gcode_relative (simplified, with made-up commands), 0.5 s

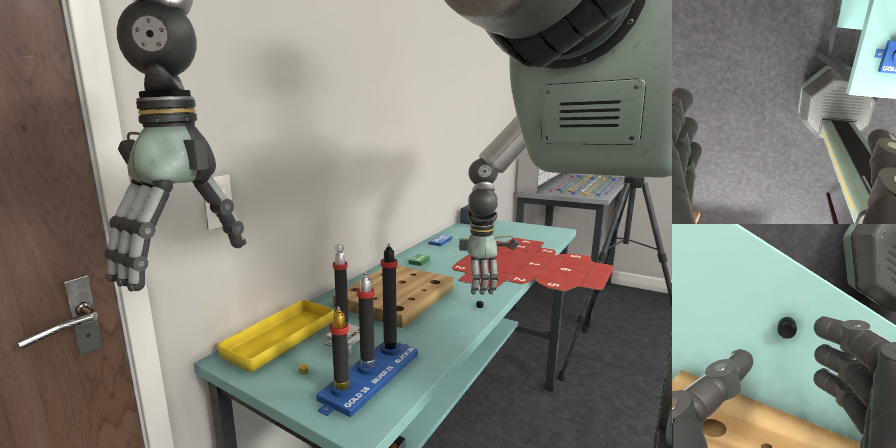R 367 -436 32, 0 0 -100, -56 83 0, 47, tips 0 -33 144, 23 31 146, 0 31 147, -23 31 146. L 407 419 367, 0 0 -100, 0 -100 0, 126, tips 0 76 145, 23 -74 147, 0 -74 147, -23 -74 147. Base. Camera -41 688 524, 61 -75 -26, -78 -62 -4

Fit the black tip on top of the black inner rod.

T1 G91 G1 X-3.1 Y4.1 Z-28.5 A0.0 B0.0 C0.0 S33.0
T1 M100 (thumb) 0.0 5.7 0.3
T1 M100 (index) 0.0 -6.1 0.4
T1 M100 (middle) 0.0 -6.1 0.0
T1 M100 (ring) 0.0 -5.9 -0.1
